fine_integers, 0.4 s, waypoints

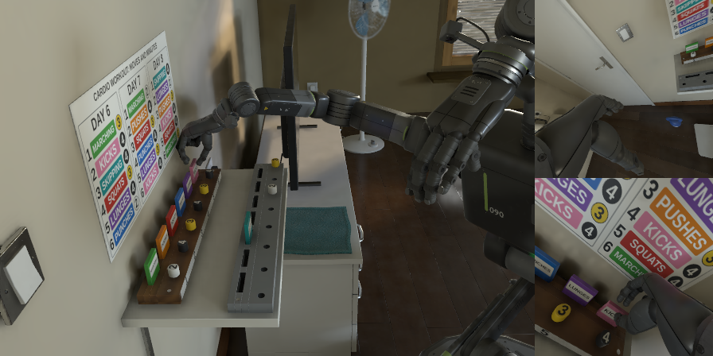R 584 -653 942, 21 -17 -96, 81 -52 27, 18, tips 15 30 125, 24 63 125, 6 63 126, -10 40 65, -21 39 59. L 509 112 1179, 0 0 -100, -100 0 0, 96, tips 15 12 123, 21 -106 124, 4 -106 125, -13 -107 122, -28 -104 102. Base. Camera 1011 503 1501, -44 -77 -46, -85 52 -7
58355,-65346,94177,25364,13758,1581,1822,1479,2986,12460,2389,6288,12517,626,6327,12552,-1003,4024,6516,-2129,3904,5858,50873,11184,117878,22220,-22199,-45,9600,1504,1199,12308,2108,-10565,12424,399,-10619,12530,-1253,-10690,12154,-2814,-10437,10222,0,0,0

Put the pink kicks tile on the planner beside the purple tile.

54359,-61574,99491,25358,13765,1584,4544,1475,1376,12461,2392,8000,12516,627,7994,12551,-1007,4026,6579,-2111,3911,5925,50853,11217,117885,22221,-22199,-26,9600,1504,1199,12308,2108,-10565,12424,399,-10619,12530,-1253,-10690,12154,-2814,-10437,10222,-16,-19,-1
